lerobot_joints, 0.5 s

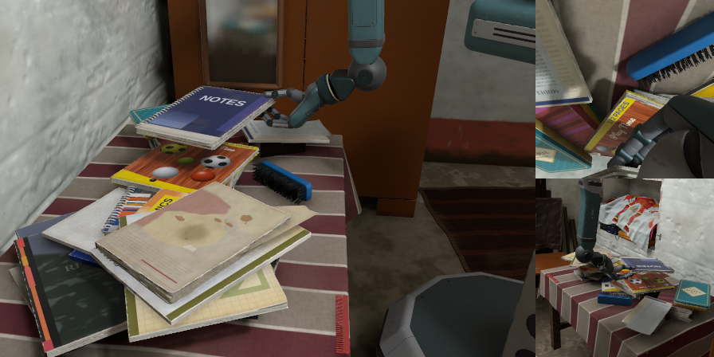R joints -35 69 117 -67 -152, 524 289 734, 95 31 7, -7 42 -91, 10, tips 9 34 124, 20 53 124, 4 64 127. Torso joints 618. Camera -323 965 1122, 69 -55 -47, -62 -78 0
{"j1.pos": -35.0, "j2.pos": 69.3, "j3.pos": 116.8, "j4.pos": -67.0, "j5.pos": -151.5, "grip.pos": 10, "thumb_x.pos": 8.5, "thumb_y.pos": 33.6, "thumb_z.pos": 123.6, "index_x.pos": 20.4, "index_y.pos": 52.6, "index_z.pos": 123.9, "middle_x.pos": 3.8, "middle_y.pos": 63.9, "middle_z.pos": 126.6, "t1.pos": 618.4}

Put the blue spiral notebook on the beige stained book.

{"j1.pos": -42.3, "j2.pos": 68.2, "j3.pos": 118.6, "j4.pos": -68.2, "j5.pos": -153.0, "grip.pos": 0, "thumb_x.pos": 29.8, "thumb_y.pos": 68.1, "thumb_z.pos": 106.4, "index_x.pos": 19.4, "index_y.pos": 41.7, "index_z.pos": 118.9, "middle_x.pos": 4.5, "middle_y.pos": 44.6, "middle_z.pos": 118.3, "t1.pos": 618.6}
